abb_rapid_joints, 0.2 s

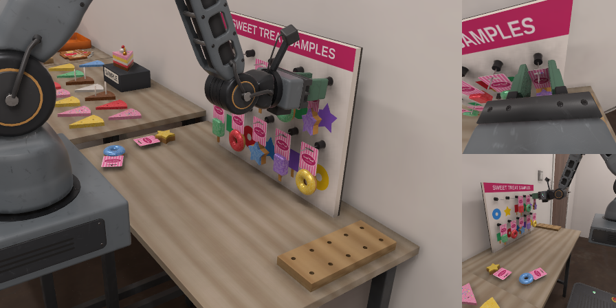R joints 7 31 129 -8 -63 2, 587 -46 283, 99 -1 -12, -1 -100 1, 33. Torso joints 542. Camera -63 -700 571, 52 73 -43, 82 -57 3
MoveAbsJ [7.4,30.5,128.7,-7.6,-62.7,2.4], vmax, fine, tool0;
g_MoveTo 32.9;
Set_torso [541.6];

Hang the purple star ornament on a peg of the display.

MoveAbsJ [7.2,30.9,127.9,-7.5,-62.3,2.4], vmax, fine, tool0;
g_MoveTo 28.9;
